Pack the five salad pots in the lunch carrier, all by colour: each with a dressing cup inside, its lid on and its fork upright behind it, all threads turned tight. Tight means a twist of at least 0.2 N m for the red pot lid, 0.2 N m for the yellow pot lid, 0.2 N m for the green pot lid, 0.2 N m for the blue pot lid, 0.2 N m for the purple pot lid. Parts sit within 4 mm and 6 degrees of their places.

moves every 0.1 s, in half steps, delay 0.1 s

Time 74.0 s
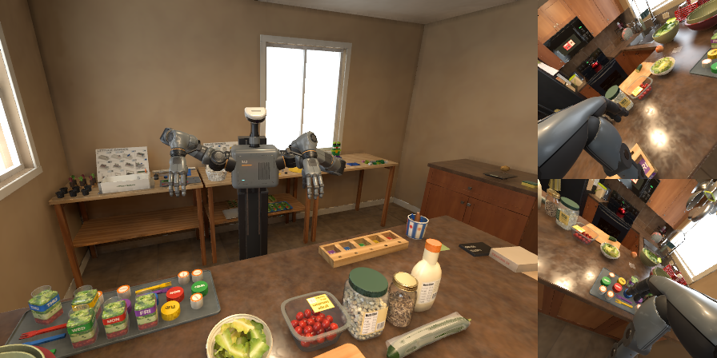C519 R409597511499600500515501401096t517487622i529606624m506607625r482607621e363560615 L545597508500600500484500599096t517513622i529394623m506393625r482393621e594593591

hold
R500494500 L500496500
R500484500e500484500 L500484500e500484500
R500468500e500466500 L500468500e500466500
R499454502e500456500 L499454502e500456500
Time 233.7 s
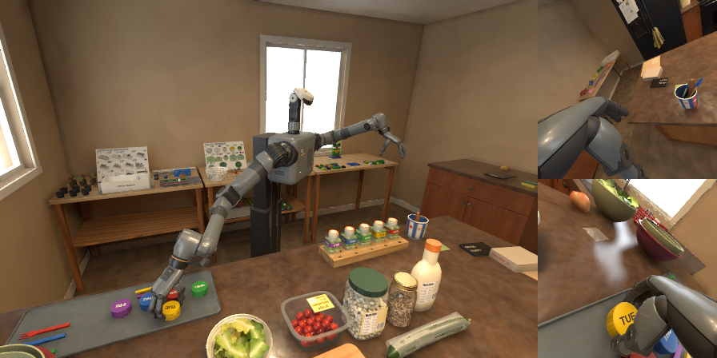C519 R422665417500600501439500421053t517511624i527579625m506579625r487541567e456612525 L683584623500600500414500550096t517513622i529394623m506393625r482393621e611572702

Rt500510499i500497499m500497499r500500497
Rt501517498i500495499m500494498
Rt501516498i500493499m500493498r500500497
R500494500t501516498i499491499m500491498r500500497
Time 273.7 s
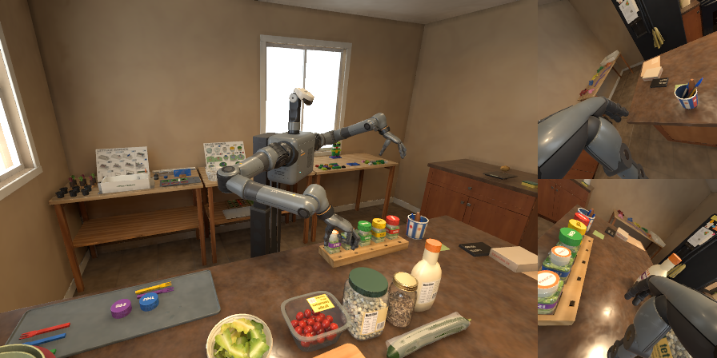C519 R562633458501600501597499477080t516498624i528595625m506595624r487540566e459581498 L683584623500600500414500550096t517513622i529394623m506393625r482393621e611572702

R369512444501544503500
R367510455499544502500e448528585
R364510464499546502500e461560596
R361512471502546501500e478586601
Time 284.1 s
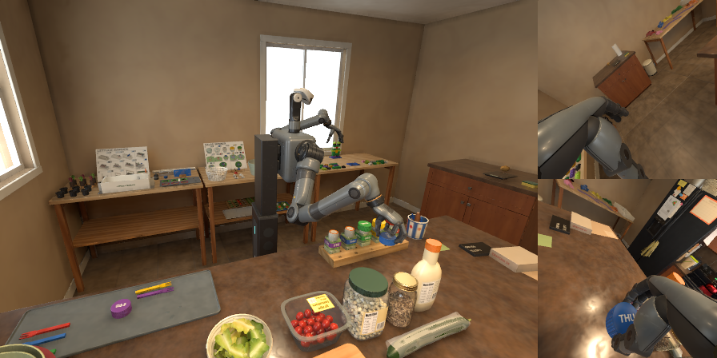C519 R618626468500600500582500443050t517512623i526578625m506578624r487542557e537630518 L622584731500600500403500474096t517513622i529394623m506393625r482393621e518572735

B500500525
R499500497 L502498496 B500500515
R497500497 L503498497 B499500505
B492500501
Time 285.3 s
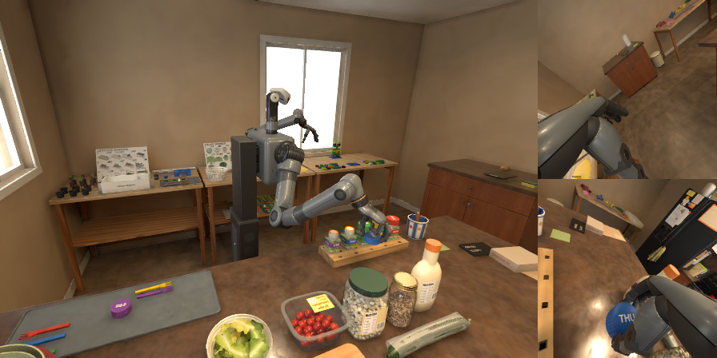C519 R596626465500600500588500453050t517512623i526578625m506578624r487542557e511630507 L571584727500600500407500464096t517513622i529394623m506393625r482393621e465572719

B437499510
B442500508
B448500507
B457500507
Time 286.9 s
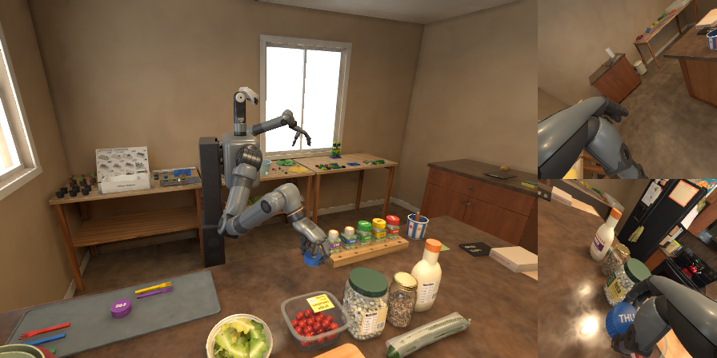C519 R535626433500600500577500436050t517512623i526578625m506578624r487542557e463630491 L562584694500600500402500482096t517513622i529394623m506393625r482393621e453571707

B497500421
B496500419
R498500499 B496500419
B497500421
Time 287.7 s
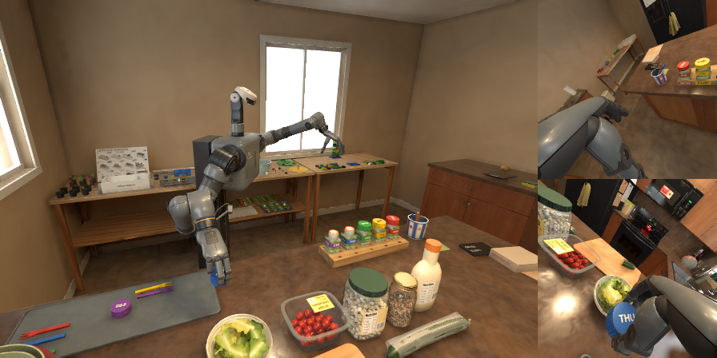C519 R461627411500600500542500409050t517512623i526578625m506578624r487542557e422630495 L600584635500600500404500527096t517513622i529394623m506393625r482393621e507571695

R502500501 L498500504 B498500458
B499500469
R504498502 B499500481
R504498502 L501500503 B499500492
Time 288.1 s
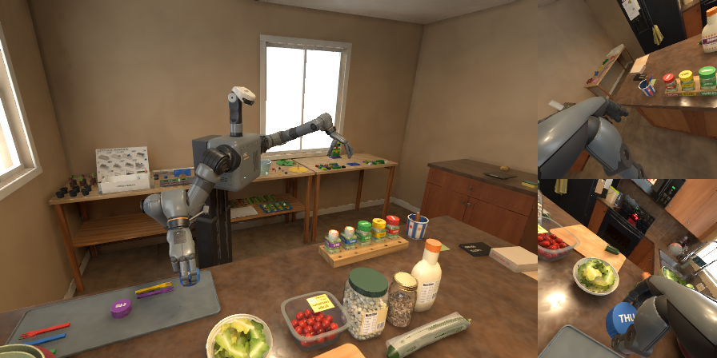C519 R441627411500600500531500405050t517512623i526578625m506578624r487542557e410630500 L605584618500600500407500538096t517513622i529394623m506393625r482393621e522571686

L498500504
L498500504
hold
hold
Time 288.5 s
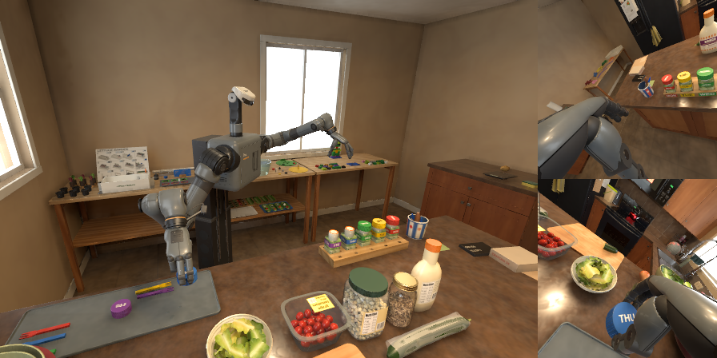C519 R440626412500600500530500405050t517512623i526578625m506578624r487542557e409630501 L605584617500600500408500538096t517513622i529394623m506393625r482393621e523572686

hold
R508476501500498500500e505498483
R519452506500492500500e510494465
R547456513500482500500e515494463
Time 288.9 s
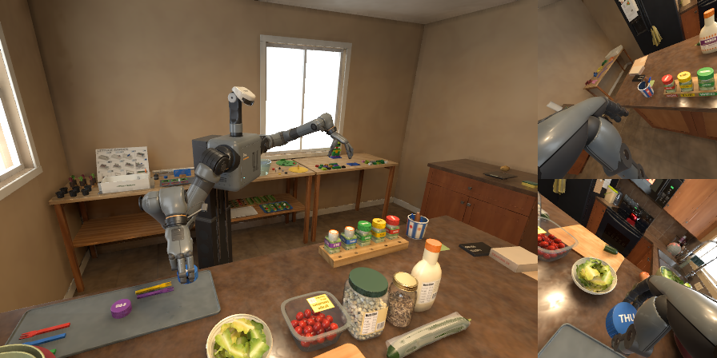C519 R443622412500600500533500405050t517512623i526578625m506578624r487542557e410630497 L605584617500600500408500538096t517513622i529394623m506393625r482393621e523572686

R576476520500470500500
R608492527500460500500
R628500531500454500500
R636506536500452500500
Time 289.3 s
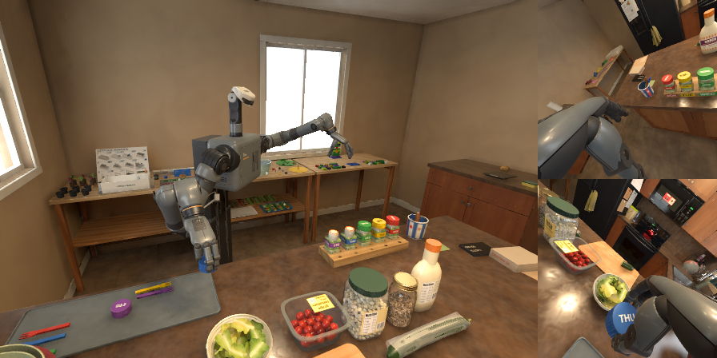C519 R460619417499600500553500415050t517512623i526578625m506578624r487542557e413630493 L605584617500600500408500538096t517513622i529394623m506393625r482393621e523572686

R637506541501448498500
R634506548501444498500
R631506556501440498500
R625506564499438497500
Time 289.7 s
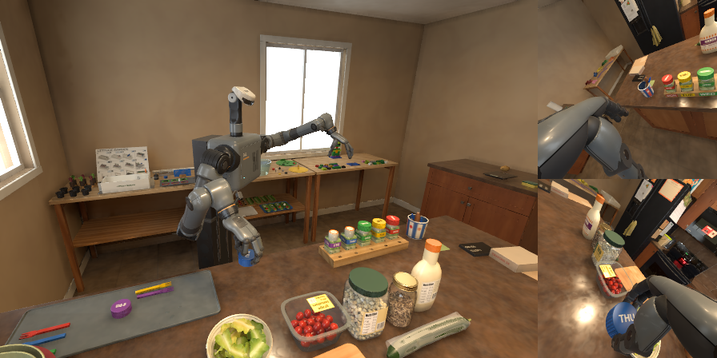C519 R489620427499600500582501442050t517512623i526578625m506578624r487542557e422630486 L605584617500600500408500538096t517513622i529394623m506393625r482393621e523572686

R622506571499434497500
R616506580501432498500
R614506585501430498500
R613506587501428498500
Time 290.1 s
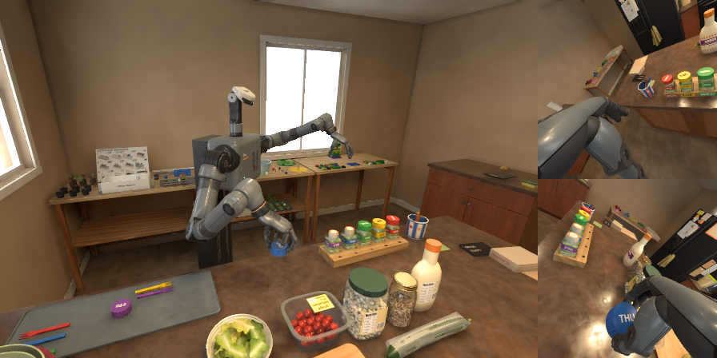C519 R514622443499600500599501487050t517512623i526578625m506578624r487542557e433629480 L605584617500600500408500538096t517513622i529394623m506393625r482393621e523572686

R613506587501428498500e584492478
R612506587501430498500e594488482
R613506589501430498500e590476476
R613506589501434498500e589466474
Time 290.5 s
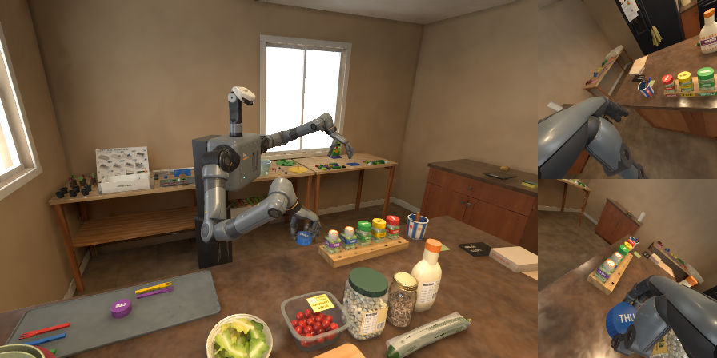C519 R537623462499600500592501539050t517512623i526578625m506578624r487542557e450627475 L605584617500600500408500538096t517513622i529394623m506393625r482393621e523572686

R612506587501438498500e600464487
R612506587501440498500e612466507
R613506589501442498500e617462520
R614506592499446497500e618454529
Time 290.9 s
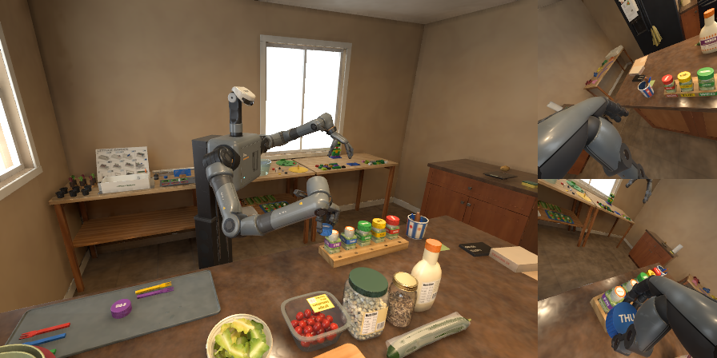C519 R564625483499600500561501579050t517512623i526578625m506578624r487542557e478617473 L605584617500600500408500538096t517513622i529394623m506393625r482393621e523572686

R613506589499450497500e614446538
R609506588501454498500e610436547
R599508581501460498500e602428552
R578518564499468497500e577438549
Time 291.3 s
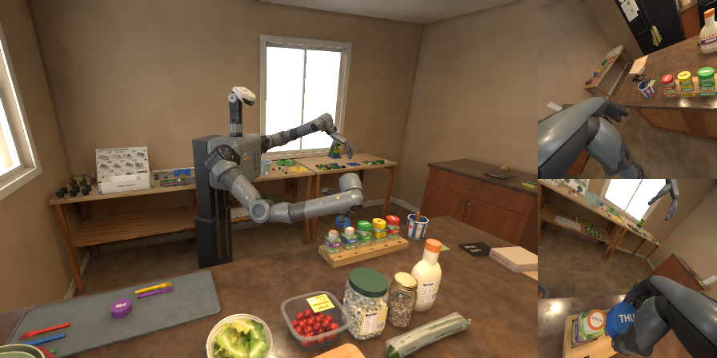C519 R584627499499600500534500594050t517512623i526578625m506578624r487542557e496608480 L605584617500600500408500538096t517513622i529394623m506393625r482393621e523572686

R554528543499478497500
R528522522501488498500
hold
hold
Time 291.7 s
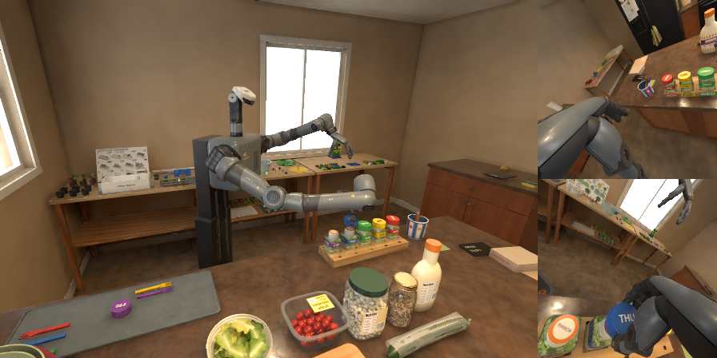C519 R593631507499600500520500598050t517512623i526578625m506578624r487542557e509597489 L605584618500600500408500538096t517513622i529394623m506393625r482393621e523572686

R498500499
R500504500
R497522501
R495538502
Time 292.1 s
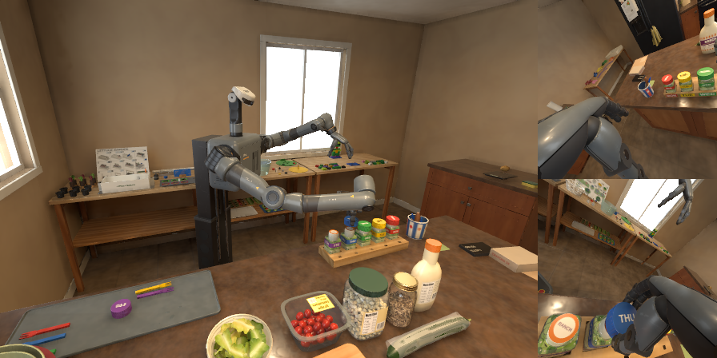C519 R593631507500600500520500598050t517512623i526578625m506578624r487542557e509597489 L605584617500600500408500538096t517513622i529394623m506393625r482393621e523572686

R496538500
R498526499
R500520500
R500516500
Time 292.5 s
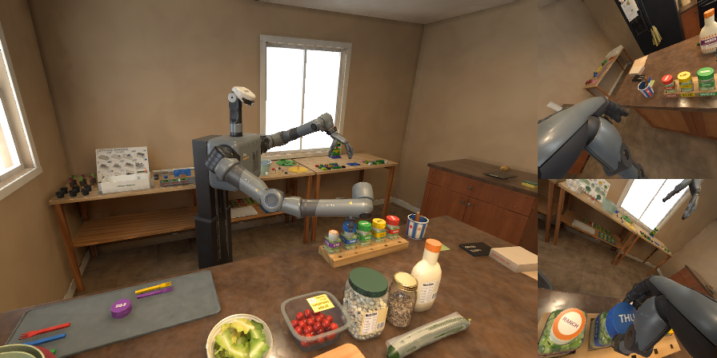C519 R593639507500600500520500598050t517512623i526578625m506578624r487542557e507600489 L605584617500600500408500538096t517513622i529394623m506393625r482393621e523572686

R500514500
R500514500500504500500
R500512500500522500500
R500512500499544502500
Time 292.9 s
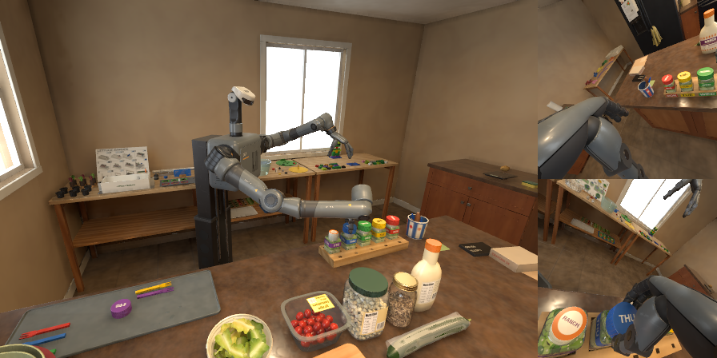C519 R593641508500600500526500596050t517512623i526578625m506578624r487542557e506603489 L605584618500600500408500538096t517513622i529394623m506393625r482393621e523572686

R501506498499568502500
R498502499500584500500e439570497
R496502498503592499500
R496502498503590499500
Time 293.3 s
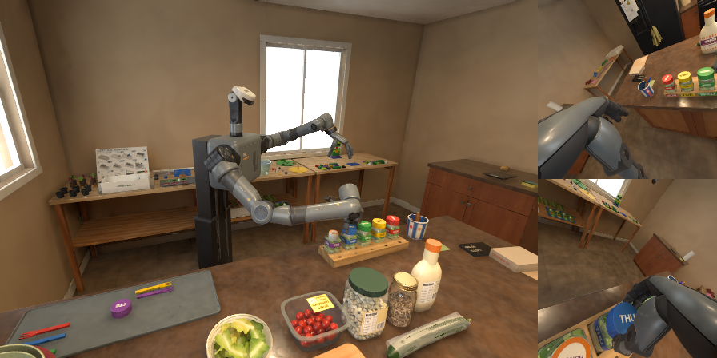C519 R593642508500600500568501573050t516512623i526578625m506578624r487542557e497612487 L605584617500600500408500538096t517513622i529394623m506393625r482393621e523572686

R500502500502578501500
R500504500502560501500
R500502500500534500500
hold
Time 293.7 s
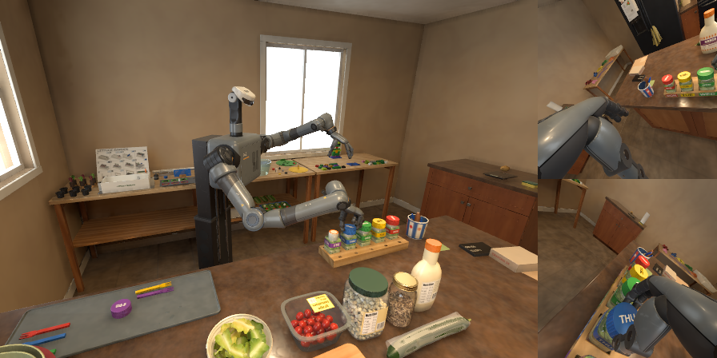C519 R593642508500600500596500529050t516512623i526578625m506578624r487542557e488621488 L605584617500600500408500538096t517513622i529394623m506393625r482393621e523572686

hold
hold
Rt501509500i500496500m500495499
Rt499500500i500499500m500499500
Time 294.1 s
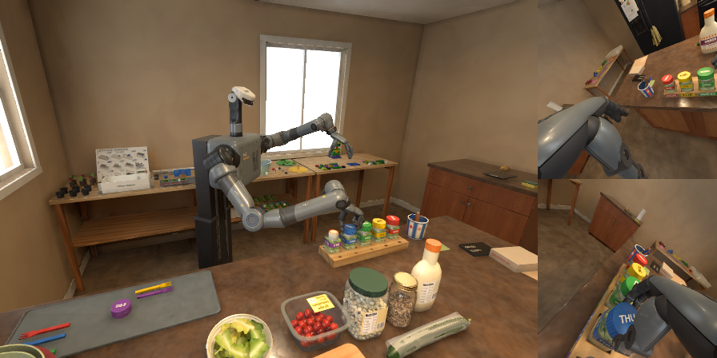C519 R593642508500600500596500529050t516512623i526578625m506578624r487542557e488621488 L605584617500600500408500538096t517513622i529394623m506393625r482393621e523572686

R498496499t500499500i500501500m500501500
R498490499t500499500i500502500m500502500
R500478500t500498500i500502500m500502500
R500464500t500498500i500503500m500503500
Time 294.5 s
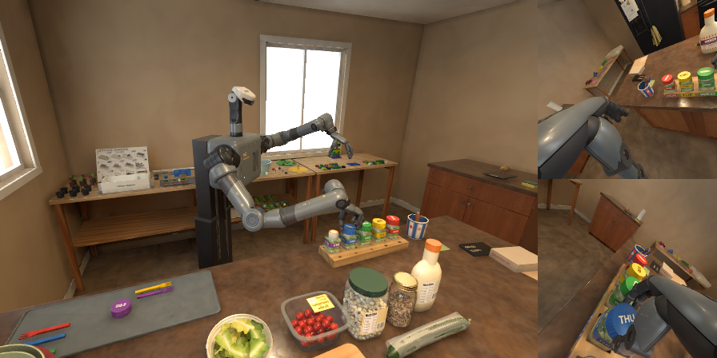C519 R592641508500600500596500529054t516510624i527580625m506581624r487542557e488621488 L605584617500600500408500538096t517513622i529394623m506393625r482393621e523572686

R500448500t501492500i501510500m500509500r500499504e515488500
R498434499i501511500m500510500r500498506
R499420502i501508500r500498506
R500412500t500498500r500500506
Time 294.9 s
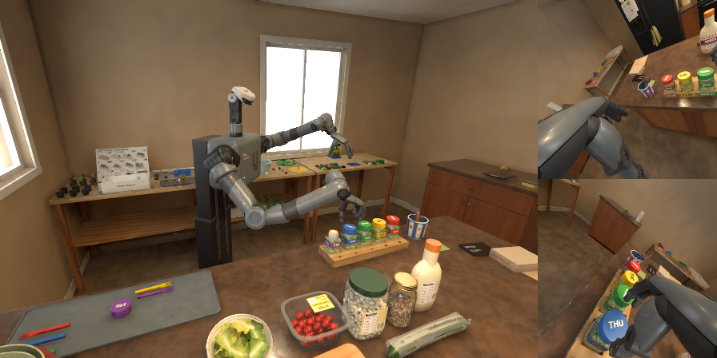C519 R592629508500600500596500529071t516503624i528590625m506589624r487540561e491618487 L605584617500600500408500538096t517513622i529394623m506393625r482393621e523572686

R500422500r500500504
R498438499r500500503
R498466499
R500488500r500500501
